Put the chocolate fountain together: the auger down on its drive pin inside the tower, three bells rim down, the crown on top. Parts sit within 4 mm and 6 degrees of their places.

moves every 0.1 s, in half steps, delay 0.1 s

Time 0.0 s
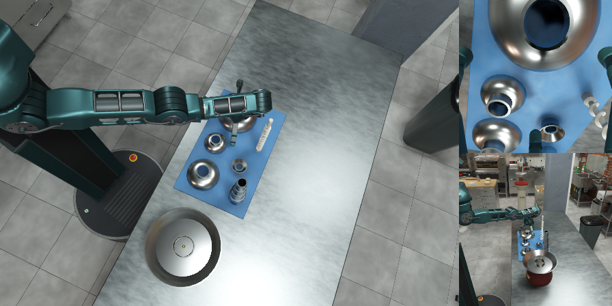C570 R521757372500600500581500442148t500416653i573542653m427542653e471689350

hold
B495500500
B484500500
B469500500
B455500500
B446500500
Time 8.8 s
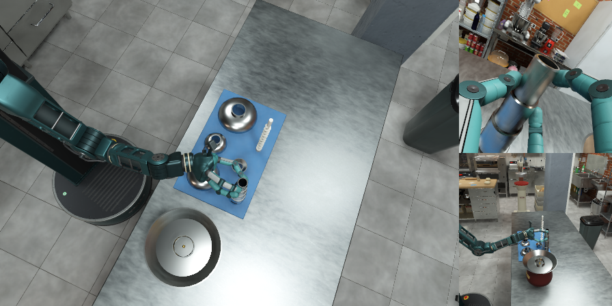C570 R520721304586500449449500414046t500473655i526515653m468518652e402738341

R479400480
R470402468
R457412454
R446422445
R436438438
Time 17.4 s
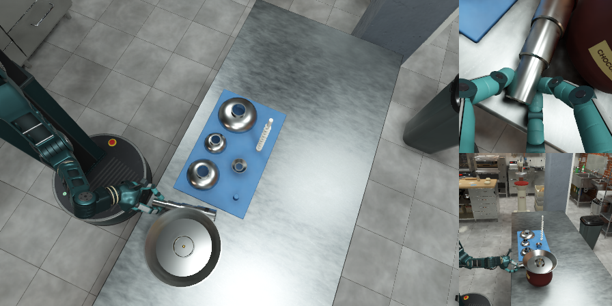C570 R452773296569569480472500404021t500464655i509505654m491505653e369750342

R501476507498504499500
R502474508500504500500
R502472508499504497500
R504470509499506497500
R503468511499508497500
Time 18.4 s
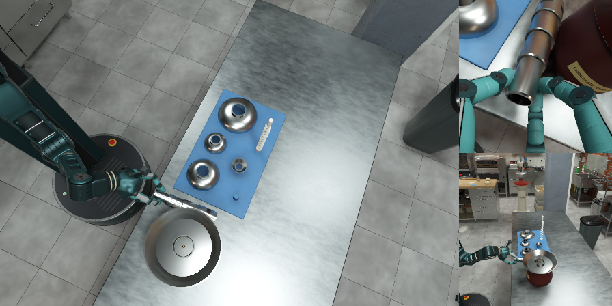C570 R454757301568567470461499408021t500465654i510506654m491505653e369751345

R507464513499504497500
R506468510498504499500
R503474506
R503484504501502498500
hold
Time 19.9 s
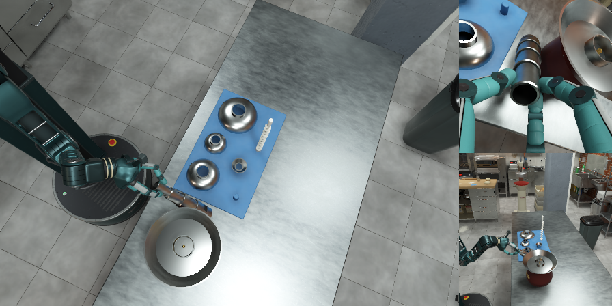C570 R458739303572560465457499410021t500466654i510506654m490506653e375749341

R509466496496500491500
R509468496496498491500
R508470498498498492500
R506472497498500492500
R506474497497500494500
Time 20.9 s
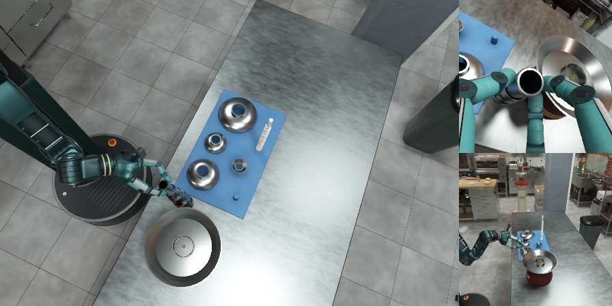C570 R463725301578551463457500410024t500466654i512507655m489506654e380746335

R503490499499500497500t500528489m514492493
hold
hold
hold
hold
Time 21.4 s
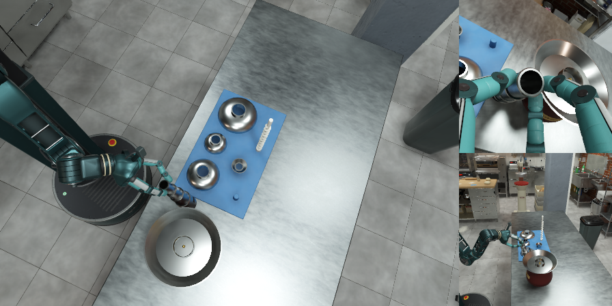C570 R463723300578550463457500410023t500466654i512507655m490506655e381746335

R501498498502502501500
R503496499502504505500
R504496500501506507500
R504496500501506507500
R503498499503506506500
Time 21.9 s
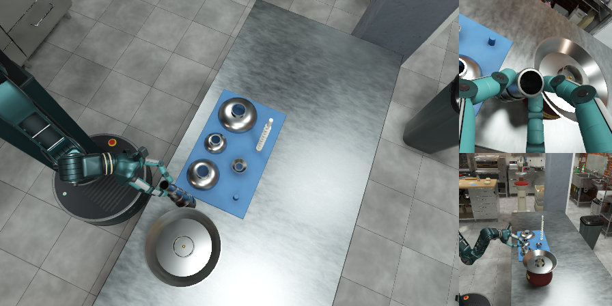C570 R464723300575554461454498411023t500466654i512507655m490506655e384745334

R503498499503506506500
R503496499502506508500
R502496501501506510500
R502496501501508510500
R504496502502508508500
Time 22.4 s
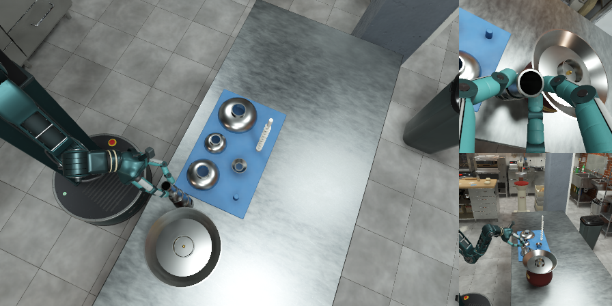C570 R465723300567561458449496414023t500466654i512507655m490506655e389742332

R504496502502506508500
R503496499502506508500
R503498499502506508500
R504498500502506508500
R503498499502504505500
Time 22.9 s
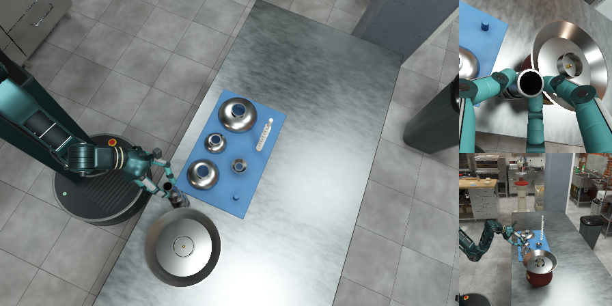C570 R466723300559567455445494417023t500466654i512507655m490506655e394739331

R503496499502504505500
hold
hold
R499500502
hold
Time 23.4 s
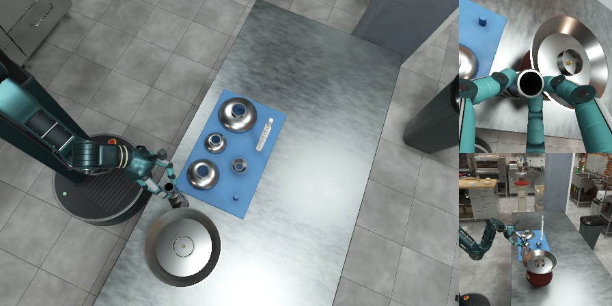C570 R466723299556570455443492418023t500466654i512507655m490506655e396738331

hold
R500498500502502501500
R500500500503506504500
R500500500504508505500
R500498500504508505500
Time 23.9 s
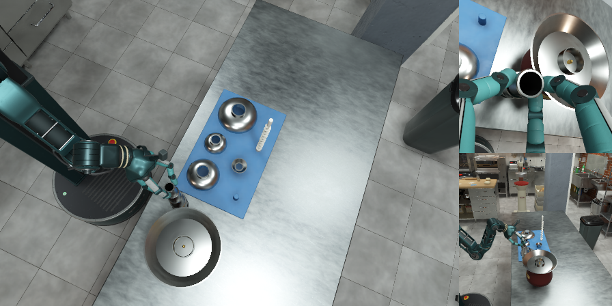C570 R466724299553571454441493420023t500466654i512507655m490506655e397737331

R501498503504510505500
R501498503504510505500
R499500502506508506500
R500500500506508506500
R500502500503506504500
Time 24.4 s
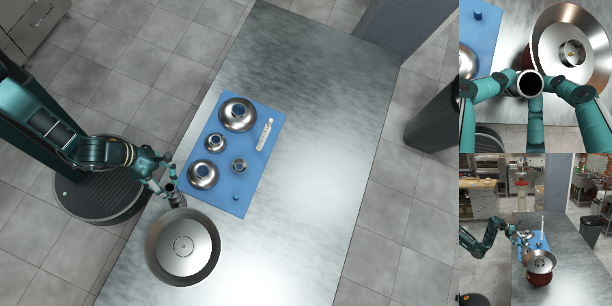C570 R466724299545576454435493425023t500466654i512507654m490506655e400735331

R500504500501504503500
R499506502
R499506502
hold
hold
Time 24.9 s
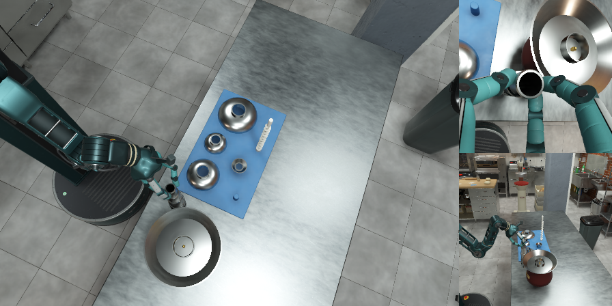C570 R467726299543577453433493426023t500466654i512507654m490506655e400736332

hold
hold
Rt500479500i507504500m493504500
Rt500478500i507504499
Rt500476500i507504499
R500502500t500481498i509505500m493504499
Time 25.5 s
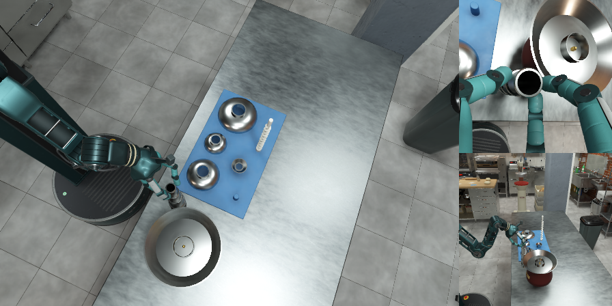C570 R466726299543577453433493426041t500449654i516509654m486508654e400736332

Rt500495499i511506501m491505500
Rt500502500i511507502m489506501
Rt500506501i509505503m490506502
Rt500505501i502501502m493504501
Rt500503499i496498499m496502499
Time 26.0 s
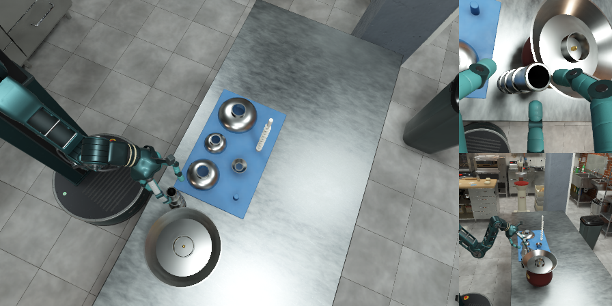C570 R466726299543577453433493426064t500443654i530517656m473515655e400736332

Ri494496497m498501498
Rm498501498
hold
Ri498499498
R493500501i497498498
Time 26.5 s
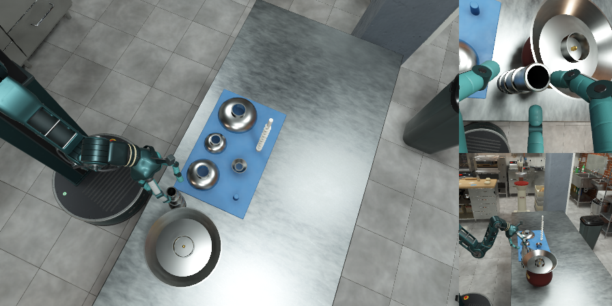C570 R466726299543577453433493426061t500446653i524514653m470517653e400736332

R487500500497500496500i497498497
R483502502492498489500
R484504505490498485500i500500499
R485504506487496482500i502501502
R488504505486496479500
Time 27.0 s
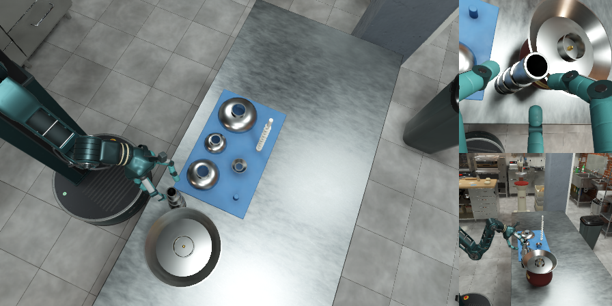C570 R463726300551569449434494425060t500446653i522513651m470517653e392741335

R488506505485496478500
R488506505484496475500
R488506505480496473500
R487508507480494473500
R487510507481494472500
